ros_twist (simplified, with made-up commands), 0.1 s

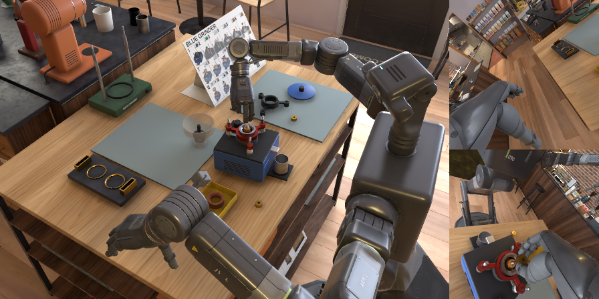R 494 -213 219, 0 0 -100, -54 84 0, 16, tips 16 33 123, 24 63 125, 6 64 125, -10 43 55, -22 42 50. L 399 487 408, 0 0 -100, -100 0 0, 96, tips 15 12 123, 21 -106 124, 4 -106 125, -13 -107 122, -28 -104 102. Base. Camera 27 858 1142, 34 -65 -68, -90 -44 -2

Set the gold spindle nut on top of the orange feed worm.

right_twist: {linear: {x: -0.006, y: 0.000, z: -0.030}, angular: {x: 0.00, y: 0.00, z: 0.00}}
right_gripper: {position: 0.001}
right_thumb: {thumb_x: 0.000, thumb_y: 0.000, thumb_z: 0.000}
right_index: {index_x: 0.000, index_y: 0.000, index_z: 0.000}
right_middle: {middle_x: 0.000, middle_y: 0.000, middle_z: 0.000}
right_ring: {ring_x: 0.000, ring_y: 0.000, ring_z: 0.000}
right_little: {little_x: 0.000, little_y: 0.000, little_z: 0.000}
left_twist: {linear: {x: 0.001, y: 0.003, z: -0.002}, angular: {x: 0.00, y: 0.00, z: 0.00}}
left_gripper: {position: 0.096}
left_thumb: {thumb_x: 0.000, thumb_y: 0.000, thumb_z: 0.000}
left_index: {index_x: 0.000, index_y: 0.000, index_z: 0.000}
left_middle: {middle_x: 0.000, middle_y: 0.000, middle_z: 0.000}
left_ring: {ring_x: 0.000, ring_y: 0.000, ring_z: 0.000}
left_little: {little_x: 0.000, little_y: 0.000, little_z: 0.000}
cmd_vel: {linear: {x: 0.000, y: 0.000}, angular: {z: 0.00}}
